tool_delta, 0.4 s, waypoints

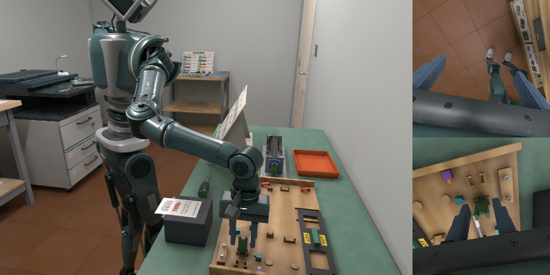R 86 477 560, 0 100 0, -98 0 21, 36. L -267 261 1644, 0 100 0, 62 0 -78, 110. Base. Camera 532, 0 35 94, 100 1 0

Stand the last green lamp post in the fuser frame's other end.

R500500502500500500464 L500500500 B500500500
